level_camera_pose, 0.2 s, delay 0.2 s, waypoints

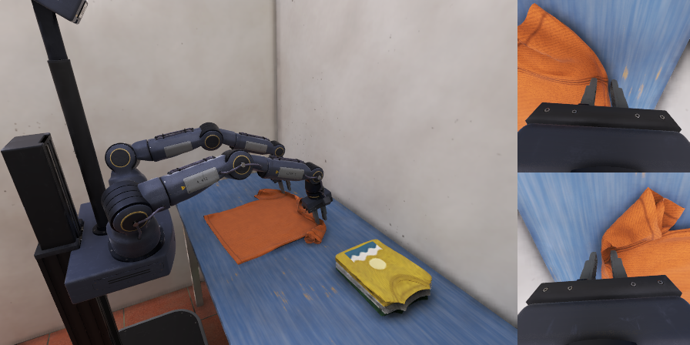R 226 691 1037, 22 97 10, -89 24 -39, 24. L 107 692 1305, 21 97 9, 89 -23 39, 24. Base. Camera 731, -2 42 91, 100 4 0
R557673509522597510411524461024 L527673576521597509589477539024 B500500500

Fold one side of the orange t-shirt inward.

R553659507520598509411522461024 L523659576520598509589478539025
